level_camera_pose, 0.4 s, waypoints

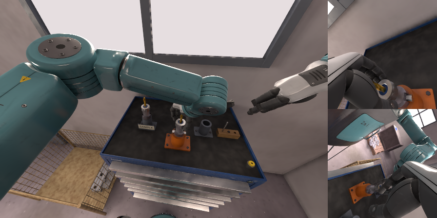R 266 204 226, -13 94 32, -97 -6 -24, 17, tips 15 25 125, 15 69 126, 7 43 74. L 69 334 297, 1 100 0, 45 -1 -89, 45, tips 15 -16 124, 21 -77 126, 4 -77 125. Base. Camera 480, 0 66 75, 100 0 0
R566551306487594532403494476017t500500500i500500500m500500500 L517583324501600500545499411045t500500500i500500500m500500500 B500500500

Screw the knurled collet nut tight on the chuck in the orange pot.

R566551306486594532403494476017 L517584324501600500596499471045
